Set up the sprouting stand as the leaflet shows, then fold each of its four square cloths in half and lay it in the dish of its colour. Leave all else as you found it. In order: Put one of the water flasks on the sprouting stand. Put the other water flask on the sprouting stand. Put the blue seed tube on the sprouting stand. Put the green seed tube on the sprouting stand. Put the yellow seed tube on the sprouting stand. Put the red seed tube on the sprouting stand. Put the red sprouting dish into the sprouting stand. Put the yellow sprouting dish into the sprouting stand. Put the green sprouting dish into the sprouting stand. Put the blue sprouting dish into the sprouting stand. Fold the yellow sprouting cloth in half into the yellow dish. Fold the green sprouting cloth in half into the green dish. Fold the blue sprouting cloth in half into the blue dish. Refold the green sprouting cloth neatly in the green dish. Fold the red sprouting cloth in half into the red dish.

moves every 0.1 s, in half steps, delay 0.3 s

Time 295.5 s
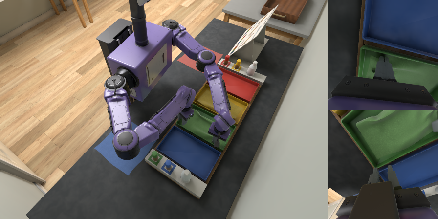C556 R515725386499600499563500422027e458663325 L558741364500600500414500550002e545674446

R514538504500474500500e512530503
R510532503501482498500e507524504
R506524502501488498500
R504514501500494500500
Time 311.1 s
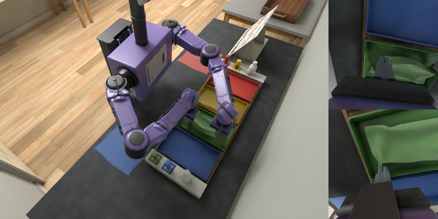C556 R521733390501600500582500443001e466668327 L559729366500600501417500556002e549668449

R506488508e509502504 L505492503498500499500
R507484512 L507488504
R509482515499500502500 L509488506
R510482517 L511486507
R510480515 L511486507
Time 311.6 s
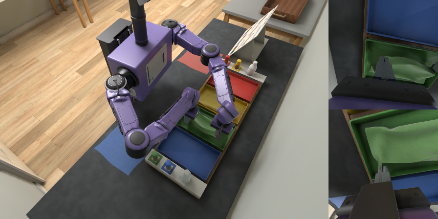C556 R522732391501600500582500443001e467668328 L560728367500600500417500556002e550667450

R510480515 L513486507499500502500
R510480517 L511486507
R512480518 L512486509
R512480518500498500500 L512486509
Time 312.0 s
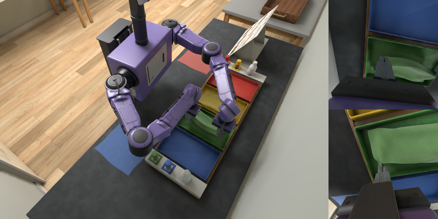C556 R524729393500600500582500443001e470667329 L561726368500600500417500556002e551666451

R511482520 L511486511500502500500
R511484520500500500500 L511488511
R513484520500502500500 L511490511500504500500
R513486520500504500500 L513492512500504500500
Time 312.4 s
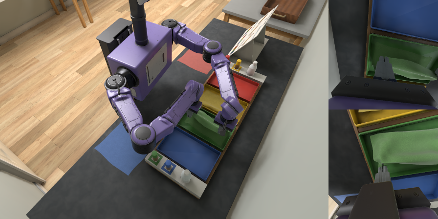C556 R525726396500600500582500443001e473664330 L563724369499600499417500556002e552665452

R515486523500504500500 L513492512500504500500
R515488523500506500500e520498511 L513492512500504500500
R515488523 L513492512500504500500
R511490520502504501500 L511492511500504500500
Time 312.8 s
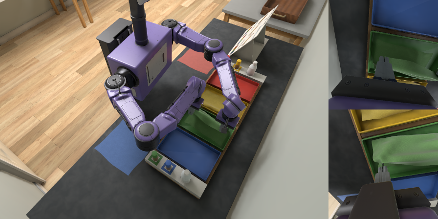C556 R528724399500600499582500443001e476662333 L565722371499600499419500558002e554664454

R512492518 L511492511
R509494515500502500500 L508494508
R505496512500502500500 L507496506501502498500
R502498507
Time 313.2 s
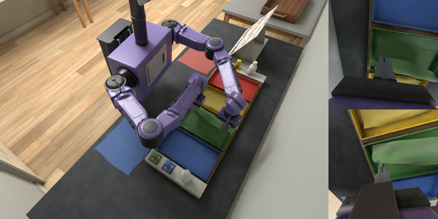C556 R530722402500600500580500440002e480661335 L567721373499600500420500560002e555663456

hold
hold
hold
R499500498 L499502498
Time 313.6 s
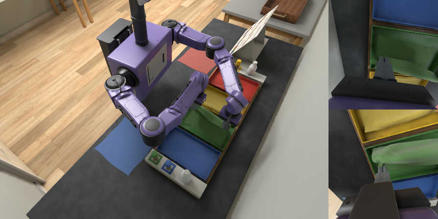C556 R531721404500600500580500439002e482660336 L568721374500600500420500560002e556663457

R495502495 L495504495
R492506490 L492508490
R489508487 L491510487
R488510484 L490510485
R486510482 L490512485
R486512482 L490512485
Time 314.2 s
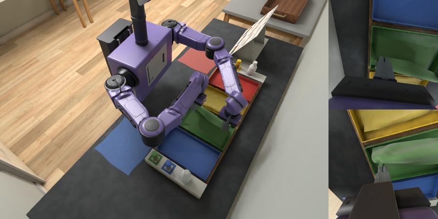C556 R531722403500600500580500439002e481661336 L568721373500600500420500560002e556663456

R486512482 L488514484
R486514482 L489516487
R488514482502500501500 L489516487
R488516484e479520486 L491518487
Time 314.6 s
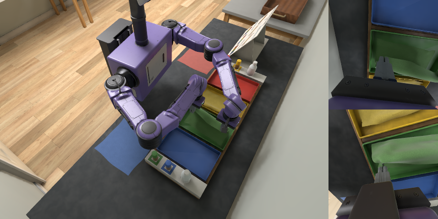C556 R529723400500600500580500440001e478661334 L566723371500600500420500560002e554664454

R490516485 L491518487
R489518487 L491520487
R490518485 L492520490
R489520487 L492520490
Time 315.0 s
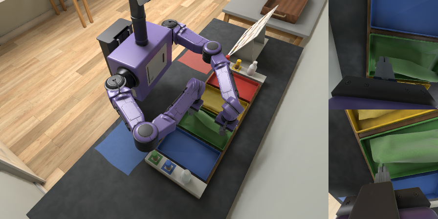C556 R527726397500600500580500439001e475663332 L564726369500600500420500560002e552665452

R489520487 L492520490
R490520489 L492520490498502499500
R490522489 L494520490
R492522490 L496522493
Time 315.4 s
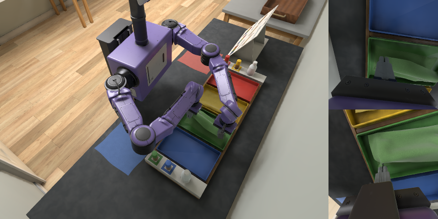C556 R525729395500600501580501439001e472666330 L563729367500600500420500560002e550667450

R492524490 L496522493500500500500
R494524492 L495524495
R494524492 L495522495
R495524495 L497522495
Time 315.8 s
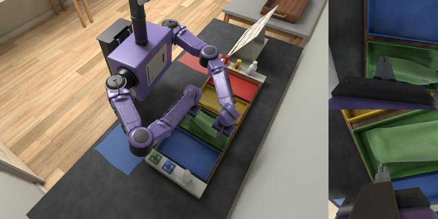C556 R524732393500600500580500440001e470667329 L562732365500600499421500561002e548669448

R495524495e492520498 L497522495
R495522497 L499522496
R497520495 L499520498
R497514497 L499514498
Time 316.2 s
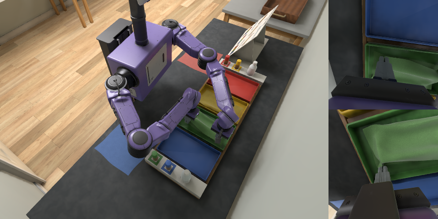C556 R523736392500600500580501440001e469669328 L561736364500600500421500561002e546671447

R499510498 L498510499
R498506499
hold
hold
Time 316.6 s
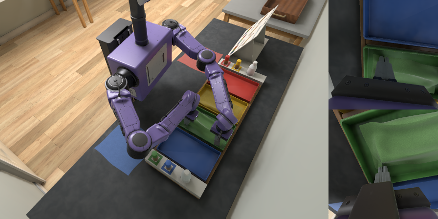C556 R522739391500600501580501439001e468672328 L561739364500600500421500561002e545673446

hold
R498500499 L501502498
R497500497 L499502496
R495502495
R495502495500500500513 L499502496500500500512
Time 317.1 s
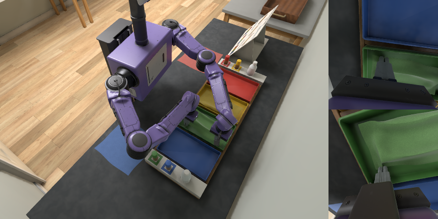C556 R522740391500600500580500439001e467672328 L560740364500600500421500561002e545673446

R494502498 L503500495
R494500500 L505500495500500500513
R495500503 L508500494
R495500503500500500506 L507500496500500500506
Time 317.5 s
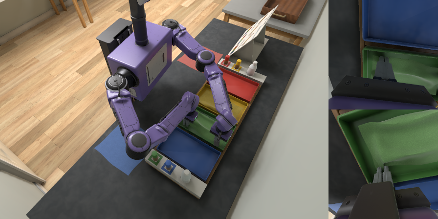C556 R521740390500600500580500440015e467672328 L560740363500600500421500561007e544674445

R495500503 L508500494
R495500503
L505500495
R498498501
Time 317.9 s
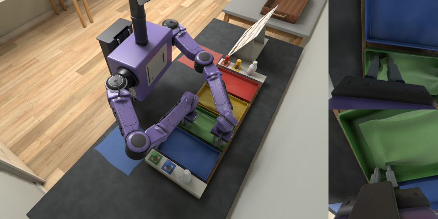C556 R521741390500600500580500439020e466672328 L561740362500600500421500561026e541674443

R499496502 L502496499
R499492502 L502492501
R499486502 L500486500
R500480500 L500480500
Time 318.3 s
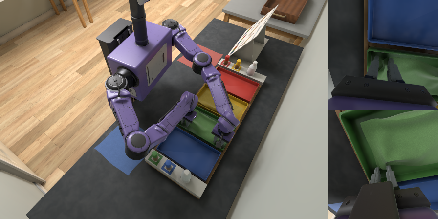C556 R520741391500600500580500440020e466672328 L562740362500600500421500561026e539674442

R500472500 L500472500
R500466500 L500466500
R500460500e497482497 L500460500
R500454500e497480497 L500454500
